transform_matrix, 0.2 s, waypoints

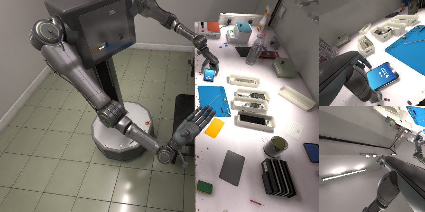R 751 -38 1067, 15 12 98, 9 99 -13, 114, tips 17 -44 125, 25 155 126, 5 155 126, -15 155 122, -37 148 100. L 473 586 773, 10 -17 -98, -90 -43 -2, 58, tips 17 -4 148, 18 -107 149, 7 -52 88, -12 -48 79, -25 -46 71. Camera 912 -456 1658, -44 47 -77, 74 67 -1
right matrix: 0.985 0.088 0.150 0.751 -0.106 0.987 0.120 -0.038 -0.137 -0.134 0.981 1.067; gripper: 0.114; thumb: 0.017 -0.044 0.125; index: 0.025 0.155 0.126; middle: 0.005 0.155 0.126; ring: -0.015 0.155 0.122; little: -0.037 0.148 0.100
left matrix: 0.415 -0.904 0.100 0.473 -0.889 -0.426 -0.168 0.586 0.195 -0.019 -0.981 0.773; gripper: 0.058; thumb: 0.017 -0.004 0.148; index: 0.018 -0.107 0.149; middle: 0.007 -0.052 0.088; ring: -0.012 -0.048 0.079; little: -0.025 -0.046 0.071

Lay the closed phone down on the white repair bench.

right matrix: 0.985 0.088 0.150 0.751 -0.106 0.987 0.118 -0.038 -0.137 -0.132 0.982 1.067; thumb: 0.018 -0.044 0.125; index: 0.025 0.155 0.125; ring: -0.015 0.155 0.121; little: -0.037 0.150 0.098
left matrix: 0.415 -0.904 0.101 0.470 -0.889 -0.426 -0.168 0.591 0.196 -0.020 -0.980 0.796; gripper: 0.057; ring: -0.012 -0.048 0.078
